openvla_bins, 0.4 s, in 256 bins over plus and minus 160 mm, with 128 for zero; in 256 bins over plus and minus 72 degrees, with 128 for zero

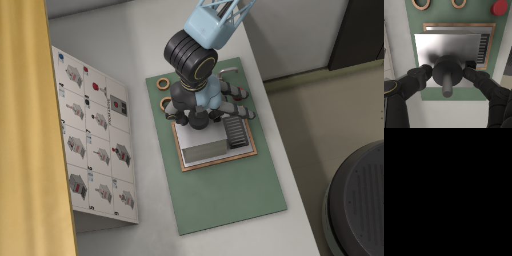R 17 -30 1260, 7 41 91, 98 -19 1, 50, tips 0 -38 176, 30 122 160, 0 35 178, -30 125 156. Camera 1307, -7 -41 -91

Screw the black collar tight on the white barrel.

128 128 128 132 154 185 51 128 145 122 128 124 132 128 102 118 128 123 132
